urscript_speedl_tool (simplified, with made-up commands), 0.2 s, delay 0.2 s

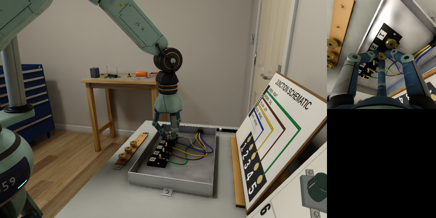R 12 305 645, 0 100 0, 98 0 -20, 17, tips 0 -16 146, 13 9 147, -14 9 146. Base. Camera 343, -1 31 95, 100 3 0

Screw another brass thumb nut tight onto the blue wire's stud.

speedl(in_tool([0.003, -0.001, 0.002, 0.00, 0.00, 2.09]), a=5)
rq_move(252)
set_thumb([0.000, 0.000, 0.000])
set_index([0.000, 0.000, 0.000])
set_middle([0.000, 0.000, 0.000])
set_base([0.000, 0.000, 0.00])
